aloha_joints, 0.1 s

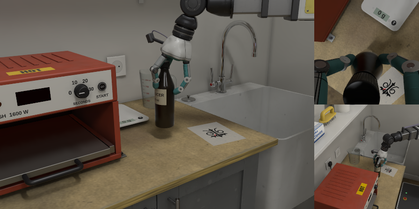R joints -46 51 54 0 -70 132, 490 449 169, 24 24 -94, 9 -97 -23, 51, tips 0 -31 146, 27 16 146, -33 19 146. Torso joints 817. Camera -254 979 401, 79 -53 -31, -56 -82 -2
[-0.795, 0.051, 0.054, 0.001, -1.224, 2.303, 0.36, 0.000, -0.031, 0.146, 0.027, 0.016, 0.146, -0.033, 0.019, 0.146, 0.817]

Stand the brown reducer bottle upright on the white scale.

[-0.761, 0.073, 0.076, 0.001, -1.224, 2.304, 0.26, 0.000, -0.005, 0.135, -0.003, -0.003, 0.128, 0.000, 0.001, 0.130, 0.817]
